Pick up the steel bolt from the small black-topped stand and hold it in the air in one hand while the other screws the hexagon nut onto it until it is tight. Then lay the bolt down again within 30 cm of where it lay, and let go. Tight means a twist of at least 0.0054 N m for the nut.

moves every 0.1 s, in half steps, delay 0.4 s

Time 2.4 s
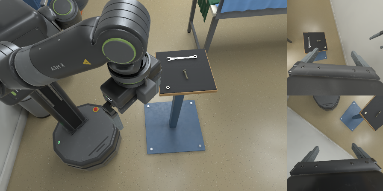C559 R490596301500600500567500574110e422570310 L480574397558573465476474406110e451569480

R494456501e501458502 L497454499e510460497
R494456501e501458502 L497452499e508458498
R492456502e500460500 L495454498e512462496
R491460500e502462499 L495460498e524468494
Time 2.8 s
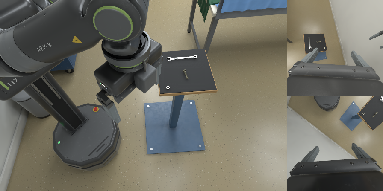C559 R490586300500600500567500574110e422560310 L480564397558573464476474407110e450559480

R493468499e503464501 L495466498e546480489
R493478499e503474501 L497474499e538486491
R494486501e502486499 L499482498e518490495
L496490500e505494497
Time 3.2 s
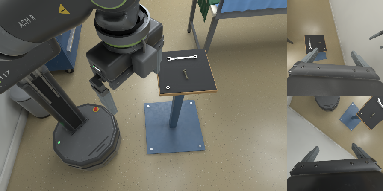C559 R491576301500600500567500574110e422550310 L480554397558573465476474407110e451549480

hold
R487498500
hold
L496496497
